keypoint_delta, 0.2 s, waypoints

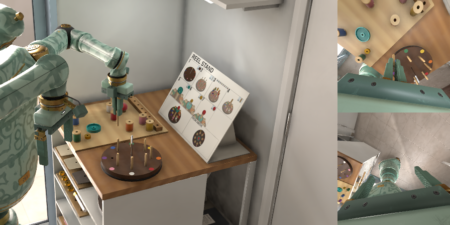R -244 720 1123, 0 100 0, -33 0 -94, 110. L -141 938 1731, 2 100 1, 86 -1 -50, 7. Base. Camera 1086, 2 47 88, 100 -5 0

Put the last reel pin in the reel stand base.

R500500500500500500500500500 L496497445489501498504501496 B500500500
